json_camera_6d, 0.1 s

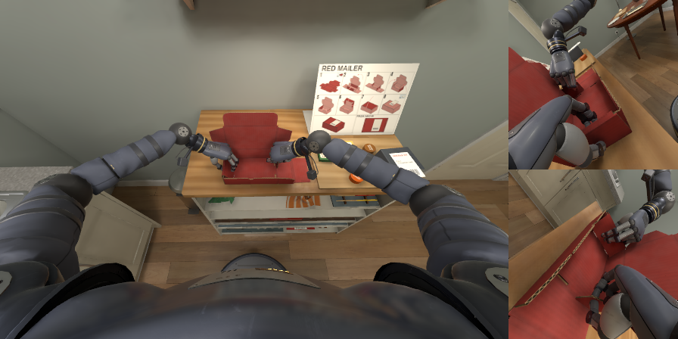R 98 -34 720, 0 19 98, -100 0 0, 0, tips 17 41 106, 19 56 107, 6 45 63, -10 43 56, -22 42 51. L -108 -5 694, 17 57 80, -99 10 14, 24, tips 16 -26 124, 23 -65 125, 6 -65 124, -10 -42 52, -22 -41 51. Base. Head 0 57. Camera 1496, 0 -55 -84
{"right": {"position": [0.098, -0.034, 0.720], "rotation": [-0.002, 0.981, -0.195, -1.000, -0.002, 0.002], "gripper": 0.000, "thumb": [0.017, 0.041, 0.106], "index": [0.019, 0.056, 0.107], "middle": [0.006, 0.045, 0.063], "ring": [-0.010, 0.043, 0.056], "little": [-0.022, 0.042, 0.051]}, "left": {"position": [-0.108, -0.005, 0.694], "rotation": [0.001, 0.815, -0.579, -0.985, 0.100, 0.138], "gripper": 0.024, "thumb": [0.016, -0.026, 0.124], "index": [0.023, -0.065, 0.125], "middle": [0.006, -0.065, 0.124], "ring": [-0.010, -0.042, 0.052], "little": [-0.022, -0.041, 0.051]}, "base": [0.000, 0.000, 0.000], "head": [-0.002, 0.998]}

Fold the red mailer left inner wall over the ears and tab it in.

{"right": {"position": [0.098, -0.033, 0.724], "rotation": [-0.004, 0.979, -0.202, -1.000, -0.004, 0.004], "gripper": 0.000, "thumb": [0.020, 0.062, 0.092], "index": [0.024, 0.034, 0.089], "middle": [0.006, 0.045, 0.063], "ring": [-0.010, 0.043, 0.055], "little": [-0.021, 0.042, 0.051]}, "left": {"position": [-0.112, 0.005, 0.706], "rotation": [-0.002, 0.786, -0.619, -0.996, 0.054, 0.072], "gripper": 0.005, "thumb": [0.019, -0.062, 0.109], "index": [0.022, -0.049, 0.120], "middle": [0.005, -0.050, 0.118], "ring": [-0.010, -0.042, 0.058], "little": [-0.021, -0.041, 0.052]}, "base": [0.000, 0.000, -0.001], "head": [-0.002, 0.997]}
